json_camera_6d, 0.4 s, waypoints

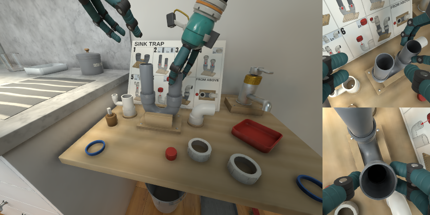R 42 -86 330, -34 71 62, 45 -46 77, 31, tips 0 -24 145, 12 23 146, -12 25 146. L -87 -185 280, 51 39 77, 70 34 -63, 68, tips 0 43 145, 12 -42 147, -12 -42 147. Base. Head -18 30. Camera 257, 0 -87 -49
{"right": {"position": [0.042, -0.086, 0.330], "rotation": [-0.827, -0.539, 0.163, 0.450, -0.459, 0.766], "gripper": 0.031, "thumb": [0.000, -0.024, 0.145], "index": [0.012, 0.023, 0.146], "middle": [-0.012, 0.025, 0.146]}, "left": {"position": [-0.087, -0.185, 0.280], "rotation": [0.507, -0.856, 0.097, 0.698, 0.342, -0.629], "gripper": 0.068, "thumb": [0.000, 0.043, 0.145], "index": [0.012, -0.042, 0.147], "middle": [-0.012, -0.042, 0.147]}, "base": [0.000, 0.000, 0.000], "head": [-0.310, 0.518]}

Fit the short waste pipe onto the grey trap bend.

{"right": {"position": [0.042, -0.078, 0.335], "rotation": [-0.826, -0.539, 0.163, 0.450, -0.458, 0.766], "gripper": 0.017, "thumb": [0.000, -0.003, 0.137], "index": [0.012, 0.007, 0.141], "middle": [-0.012, 0.005, 0.139]}, "left": {"position": [-0.087, -0.185, 0.280], "rotation": [0.507, -0.856, 0.097, 0.698, 0.342, -0.629], "gripper": 0.068, "thumb": [0.000, 0.043, 0.145], "index": [0.012, -0.042, 0.147], "middle": [-0.012, -0.043, 0.147]}, "base": [0.000, 0.000, 0.000], "head": [-0.311, 0.517]}
